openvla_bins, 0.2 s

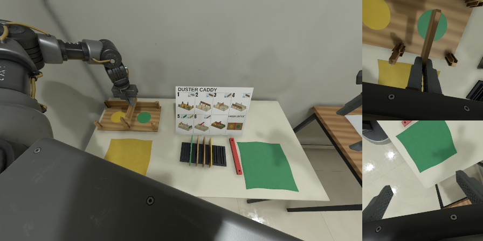R 465 20 367, 0 58 82, 35 -77 54, 110. L -278 -93 745, 0 57 82, 100 4 -3, 5. Head 20 55. Camera 752, 0 -58 -82

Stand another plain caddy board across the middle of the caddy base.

128 128 128 128 128 128 255 99 108 134 128 127 125 0 128 128
